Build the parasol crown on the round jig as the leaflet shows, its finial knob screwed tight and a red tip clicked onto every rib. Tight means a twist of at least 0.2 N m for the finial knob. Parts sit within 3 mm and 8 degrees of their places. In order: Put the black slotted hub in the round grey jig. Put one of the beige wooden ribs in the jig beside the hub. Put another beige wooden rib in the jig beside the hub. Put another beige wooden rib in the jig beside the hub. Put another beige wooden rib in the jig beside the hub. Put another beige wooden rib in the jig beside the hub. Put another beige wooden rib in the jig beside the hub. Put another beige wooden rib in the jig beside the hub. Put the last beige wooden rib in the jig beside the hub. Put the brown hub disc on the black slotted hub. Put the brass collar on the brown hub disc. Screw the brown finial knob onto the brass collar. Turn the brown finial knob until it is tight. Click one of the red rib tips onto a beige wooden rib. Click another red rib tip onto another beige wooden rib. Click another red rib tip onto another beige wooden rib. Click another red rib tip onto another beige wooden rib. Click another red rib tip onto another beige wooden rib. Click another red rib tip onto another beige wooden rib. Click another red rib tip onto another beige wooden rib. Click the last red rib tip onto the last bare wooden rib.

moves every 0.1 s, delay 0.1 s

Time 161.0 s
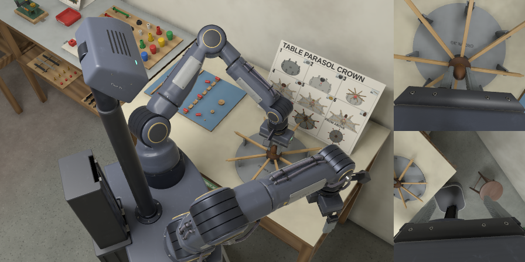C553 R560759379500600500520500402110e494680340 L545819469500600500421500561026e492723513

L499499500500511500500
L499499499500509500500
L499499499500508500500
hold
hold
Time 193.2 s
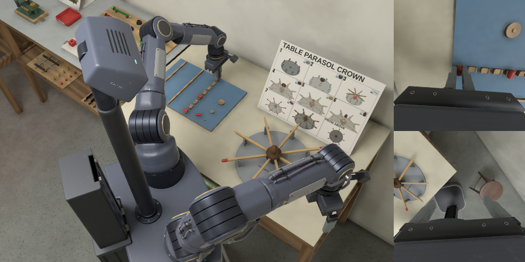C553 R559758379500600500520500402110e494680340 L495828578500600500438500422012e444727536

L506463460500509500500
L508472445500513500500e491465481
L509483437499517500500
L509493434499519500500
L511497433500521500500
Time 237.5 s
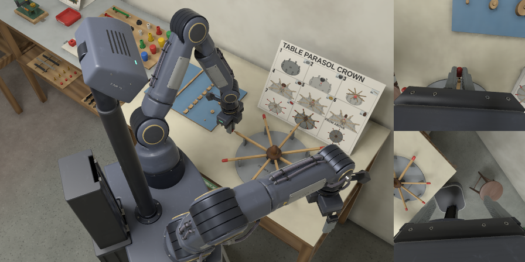C553 R559759379500600500520500402110e494680340 L506826500501600500563500578012e477695498

hold
L500499500
L501499500500501500500
L503499498
L504500497
L504499496
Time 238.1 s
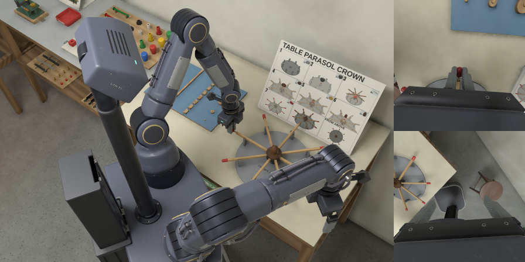C553 R559759379500600500520500402110e494680340 L507826500500600500563500577012e478695498

L503499496
L504499496e502502502
L505500496
L506500495
L506499494
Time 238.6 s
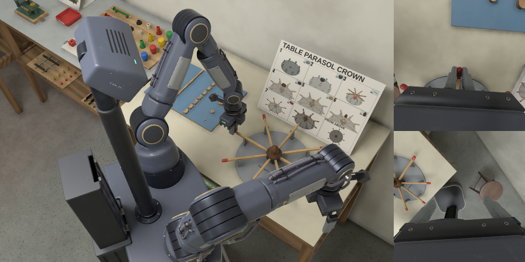C553 R559758379500600500520500402110e494680340 L509826498500600500563500577012e479695498

L505499495
hold
hold
L501499500
L498499501499500499515
L498499501499500499510
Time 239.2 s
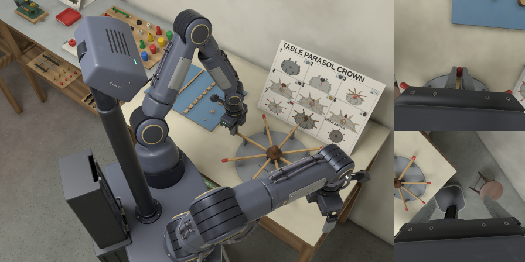C553 R559759379500600500520500402110e494680340 L509826498500600500563500577012e479695498

hold
hold
L498498500
L495490502
L490481506
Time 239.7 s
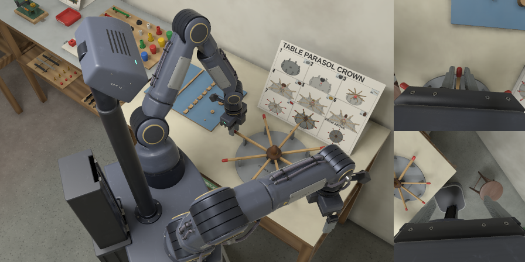C553 R560759379500600500520500402110e494680340 L509826498500600499563500577022e477694498

L476481517501496500500
L463487527500490500500
L453493535500486500500
L449496537500483500497
L450499536500481501500
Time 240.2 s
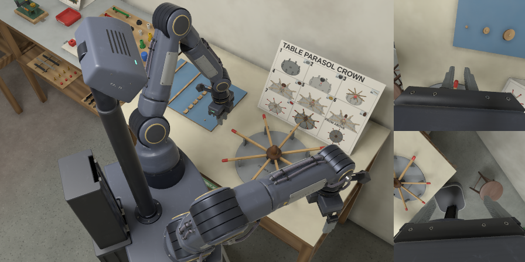C553 R559759379500600500520500402110e494680340 L493819511501600500551500586022e459689502

L450499537500479501500
L450499537500477500500
L449499537500476500500
L449500537501477500500e476504508
L450500537501477501500e479505509
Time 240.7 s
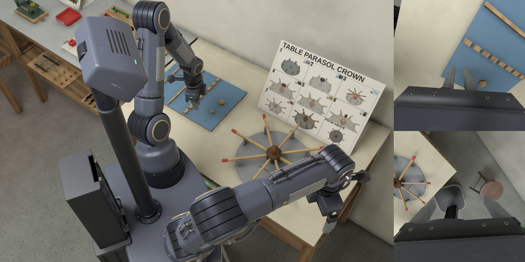C553 R559758379500600500520500402110e494680340 L468819531501600499514501599019e446689506

L450499537500477501500
L450500536500478500500
L450502535500481500500
L451505535501483500500
L457510532501486501500
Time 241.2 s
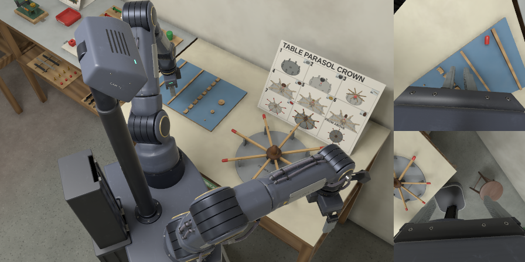C553 R559759379500600500520500402110e494680340 L443820551500600499476501597019e437694513

L463515526500489501500
L475519517500493500500
L487519508
L496512502
hold
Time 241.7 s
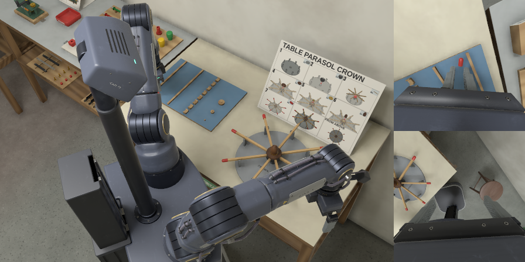C553 R559758379500600500520500402110e494680340 L429828562500600499462501593019e434703521

L500499499
hold
L499500499
L499508499
L500516499
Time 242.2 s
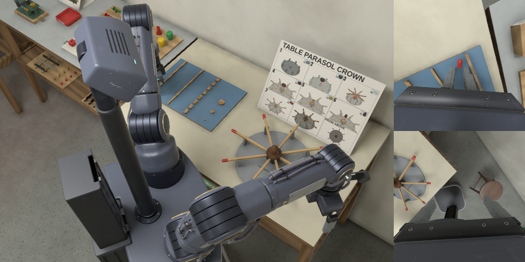C553 R559758379500600500520500402110e494680340 L429830562500600500463500593019e435704522

L500518499
L499513499
L499507499
hold
hold
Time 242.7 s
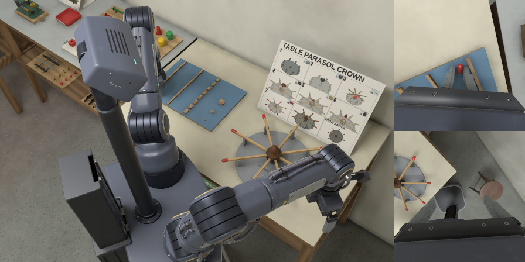C553 R559758379500600500520500402110e494680340 L430836562500600500463500593019e435708525

L499499499500500500482
hold
hold
L500499499
hold
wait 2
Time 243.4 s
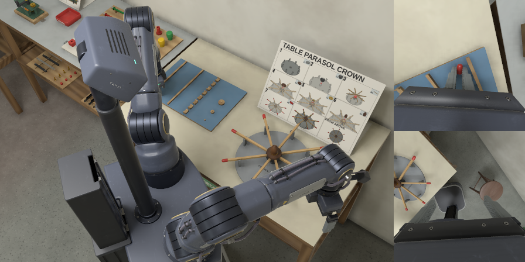C553 R559758379500600500520500402110e494680340 L430836562500600500463500593012e435708525

L500486499
L504472498501501500500e500480484
L517462493501507500500e504472476
L532461487500514500500e509471473
L546469483499520500500
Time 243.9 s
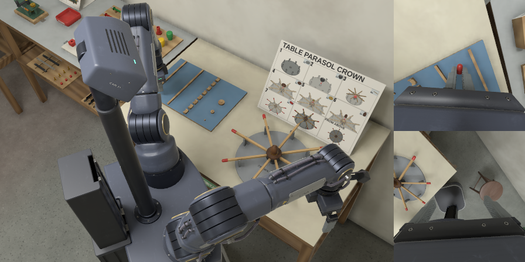C553 R559759379500600500520500402110e494680340 L436823559500600501472499596012e436698517

L555480480499524500500
L560491478500528500500
L561496478500531500500
L561499478500532500500
L559499478500533500500
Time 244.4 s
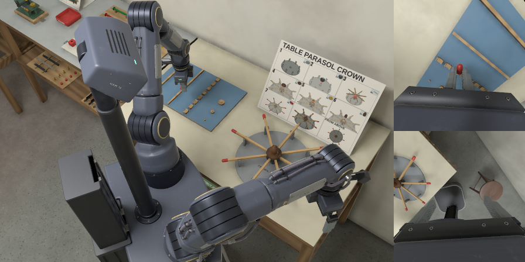C553 R560759379500600500520500402110e494680340 L466817548499600500522500598012e446693511

L561499478500536499500
L559499478500537499500
L561500478500538500500e522508505
L561499478500539500500
L560499478499539500500
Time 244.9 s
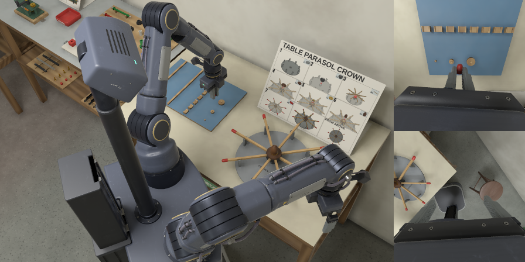C553 R559759379500600500520500402110e494680340 L498817536499600500578500562012e457696511

L559499478500538499500
L561500478500538499500
L561500478500538500500
L559499479500535500500
L559499478500534499500
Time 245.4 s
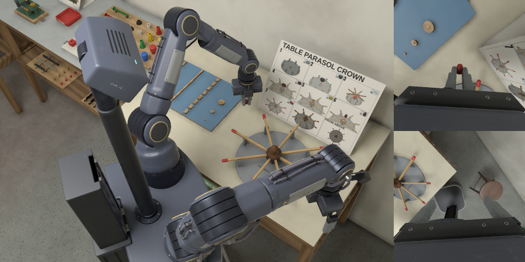C553 R560759379500600500520500402110e494680340 L529817524499600500600501499012e474704512

L560499478500532499500
L560500479500530500500e536529498
L561501478500528500500
L560503478500525499500
L554507480500520499500
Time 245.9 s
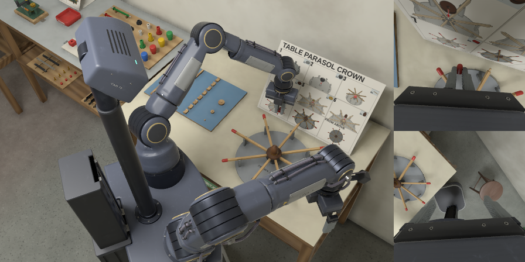C553 R560759379500600500520500402110e494680340 L560818511499600500586500449012e493719509

L548513483500515499500
L530519490501508499500
L514520495
L503513499
hold
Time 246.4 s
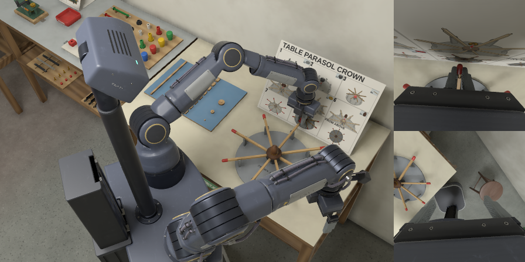C553 R560759379500600500520500402110e494680340 L574826506500600500578500437012e504731504

hold
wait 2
L499499499
L499498498
L498498496
L496499495
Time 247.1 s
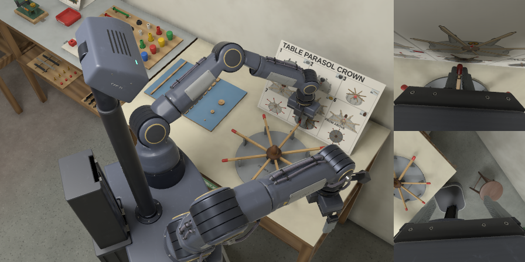C553 R560759379500600500520500402110e494680340 L574826505500600500578500437012e504731504

L495499495
L496499496
L495499495
L495500494
L494500492499501501500
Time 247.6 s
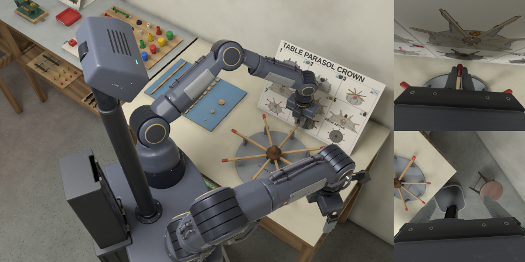C553 R560759379500600500520500402110e494680340 L573826504501600501578500437012e503729503

L494500492
L495500494499500501500
L496500495
hold
hold
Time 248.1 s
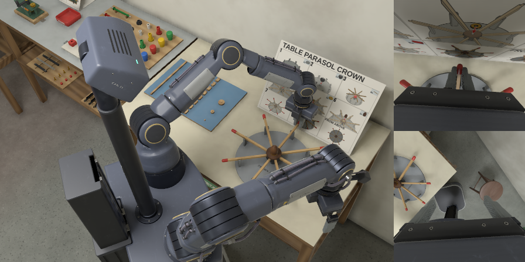C553 R560759379500600500520500402110e494680340 L572826503501600501578500437012e503728503

L498500498
L500500500499500501515
L500500501499500501510
hold
hold
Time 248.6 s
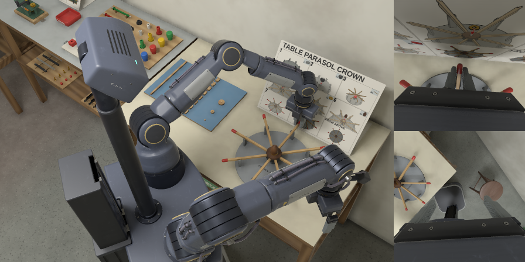C553 R559759379500600500520500402110e494680340 L572826503500600500578500437027e504729503

L499498500
L499486500
L499471499500500500539e493487501
L498454499e488478500
L494442499e484471498
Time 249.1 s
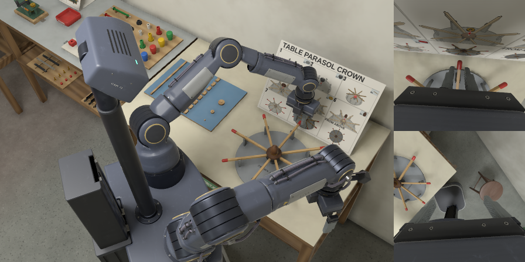C553 R560759379500600500520500402110e494680340 L572816503500600500578500437022e501724504

L487436495
L477440491
L464459486
L455480483500500500500
L460499485
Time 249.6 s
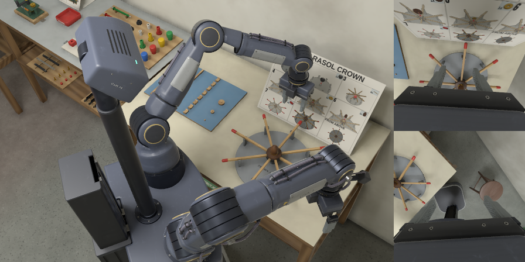C553 R559759379500600500520500402110e494680340 L558792498500600500578500437061e485704503

L472506489
L486506494
L494502498
hold
hold
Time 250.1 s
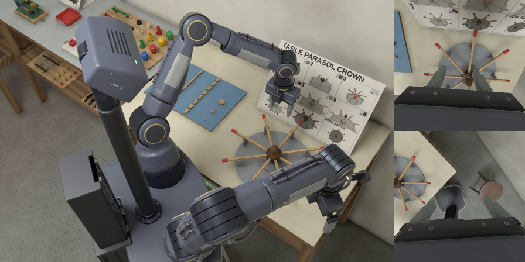C553 R560759379500600500520500402110e494680340 L551794496500600500578500437061e481700503

hold
hold
hold
hold
hold
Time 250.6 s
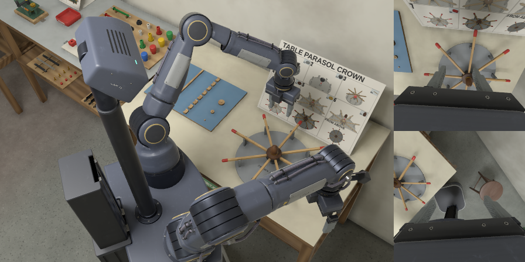C553 R560759379500600500520500402110e494680340 L551794496500600500578500437061e481700503

hold
hold
hold
hold
hold
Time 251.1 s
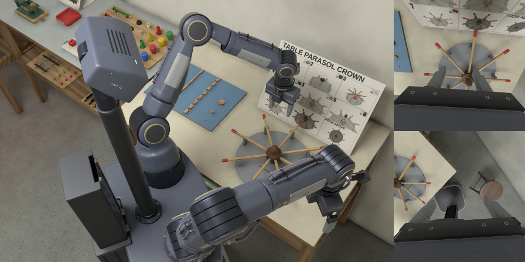C553 R560759379500600500520500402110e494680340 L551794496500600500578500437061e481700503

done
